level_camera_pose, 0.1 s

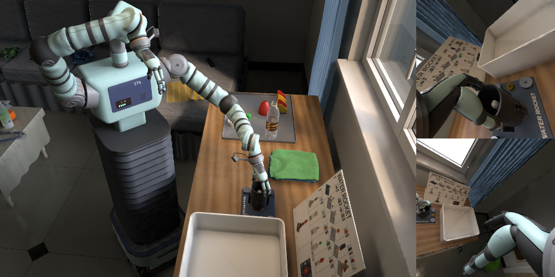R -184 599 1019, 0 100 0, 54 0 -84, 81, tips 13 -10 103, 18 89 104, 3 90 105. L 192 1113 1022, 1 100 0, -50 1 86, 67, tips 12 0 105, 18 -79 106, 3 -80 106. Base. Camera 1242, -1 63 77, 100 2 0
R454650505500600500554500416081t500500500i500500500m500500500 L548778506501600500450501586067t500500500i500500500m500500500 B500500500

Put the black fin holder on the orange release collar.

L548777506501600500450501586071t500501500i500499500m500497500
